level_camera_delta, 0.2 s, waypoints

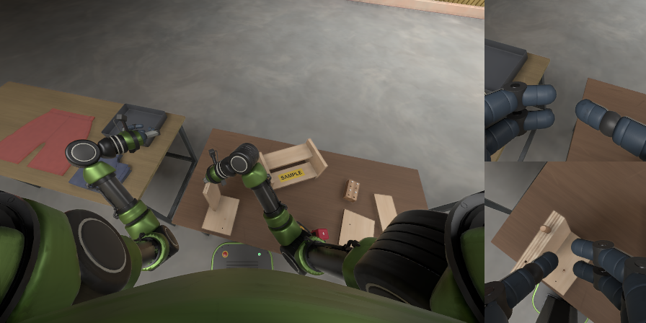R -102 641 297, -20 93 31, 89 3 46, 12, tips 0 -15 146, 12 14 146, -12 14 146. L -369 530 451, 0 51 86, 100 0 0, 16, tips 0 17 130, 12 -16 130, -12 -16 130. Base. Head 0 60. Camera 1013, 0 87 50, 100 0 0

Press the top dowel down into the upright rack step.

R485500505487506490501t500500500i500500500m500500500 L500500500500500500501t500500500i500500500m500500500 B500500500 E499500
